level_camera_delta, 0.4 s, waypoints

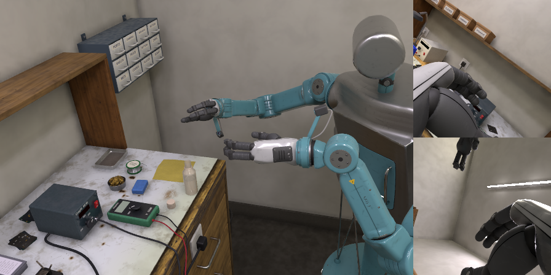R -99 507 1029, -81 -7 -58, 49 -63 -61, 42, tips 15 18 124, 21 75 125, 4 76 125. L 43 450 770, -54 18 82, 84 7 54, 64, tips 15 -7 125, 21 -86 126, 4 -86 125. Camera 772, -4 49 87, 100 9 0

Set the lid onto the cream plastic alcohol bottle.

R485525478475515439501t500500500i500501500m500501500 L471518512496507496501t500500500i500500500m500500500
